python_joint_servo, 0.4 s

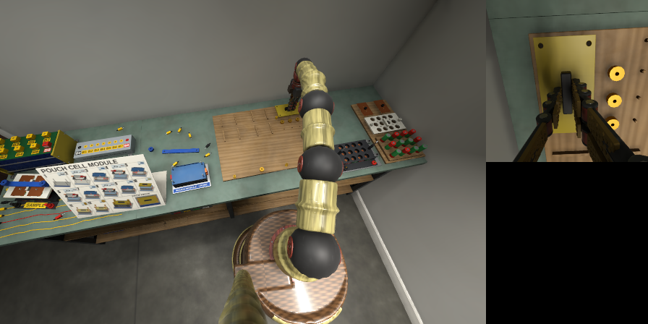R joints 13 71 10 33 0 65 -109, 848 -194 49, 0 0 -100, -99 -10 0, 16. Torso joints 272. Camera 45 183 943, 44 -4 -90, -9 -100 0
arm.servo_j([0.234, 1.247, 0.175, 0.576, 0.002, 1.138, -1.907])
arm.gripper.move(0.016)
torso.move(0.272)

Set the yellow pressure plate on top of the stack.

arm.servo_j([0.234, 1.234, 0.174, 0.583, 0.002, 1.144, -1.906])
arm.gripper.move(0.009)
